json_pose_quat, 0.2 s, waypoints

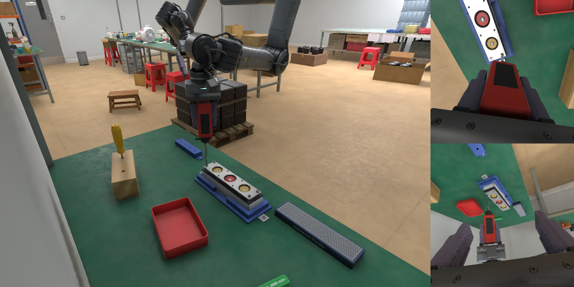R 303 53 312, 11 64 -76, -98 17 0, 94. L 418 280 220, -1 0 -100, 90 -43 -1, 46. Base. Camera 770 882 515, -48 -74 -47, -83 55 -2
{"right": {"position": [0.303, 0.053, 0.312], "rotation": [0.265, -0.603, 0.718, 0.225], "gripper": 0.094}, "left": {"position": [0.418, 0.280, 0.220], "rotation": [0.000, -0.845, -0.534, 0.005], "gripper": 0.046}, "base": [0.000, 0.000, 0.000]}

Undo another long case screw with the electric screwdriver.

{"right": {"position": [0.303, 0.054, 0.312], "rotation": [0.267, -0.601, 0.718, 0.227]}, "left": {"position": [0.416, 0.280, 0.224], "rotation": [0.000, -0.843, -0.537, 0.001], "gripper": 0.036}, "base": [0.000, 0.000, 0.001]}
